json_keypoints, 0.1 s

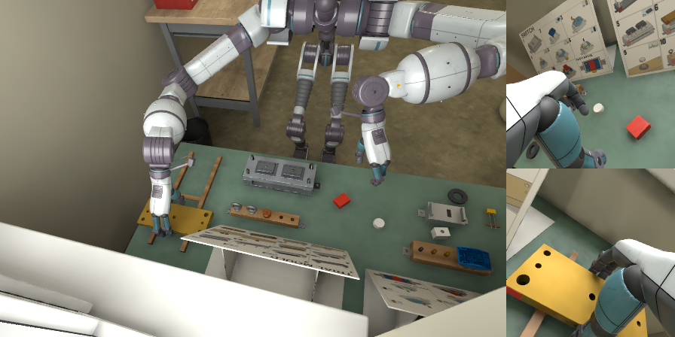R 936 -385 41, 0 1 -100, 100 0 0, 100, tips 21 -3 154, 33 117 154, 9 118 155. L 695 213 139, 0 0 -100, -85 -52 0, 43, tips 22 -14 151, 22 -100 148, 8 -54 92. Base. Camera 1256 88 925, -52 -24 -82, -26 96 -11
{"right": {"points": [935.3, -386.1, 161.0, 875.8, -385.6, 40.9, 995.5, -385.3, 41.2], "thumb": [21.5, -2.7, 153.6], "index": [33.5, 116.6, 154.5], "middle": [8.9, 118.2, 154.6]}, "left": {"points": [694.6, 213.2, 258.9, 667.9, 196.9, 138.9, 721.4, 229.5, 138.9], "thumb": [21.8, -13.9, 150.5], "index": [21.6, -99.7, 148.0], "middle": [8.1, -54.2, 92.4]}, "base": [0.0, 0.0, 0.000]}

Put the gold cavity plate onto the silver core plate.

{"right": {"points": [935.2, -386.1, 161.2, 878.1, -385.6, 41.0, 993.0, -385.3, 41.4], "thumb": [21.5, 0.6, 153.5], "index": [33.5, 116.3, 154.5], "middle": [8.9, 113.5, 154.6]}, "left": {"points": [694.5, 212.9, 259.0, 670.9, 198.4, 138.9, 718.3, 227.4, 139.0], "thumb": [21.6, -18.1, 149.2], "index": [22.0, -96.8, 148.0], "middle": [8.1, -54.1, 93.1]}, "base": [0.1, 0.0, 0.000]}
